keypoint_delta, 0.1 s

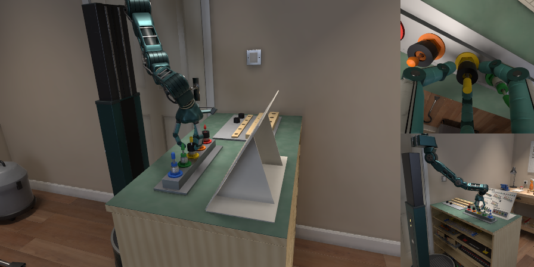R -57 380 966, 0 100 0, -40 0 -92, 42, tips 0 -29 152, 25 15 152, -25 15 152. Base. Camera 1332, -2 33 94, 100 7 0

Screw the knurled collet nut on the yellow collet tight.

R500502500497500493503500507t500504500i497498500m504498500 B500500500
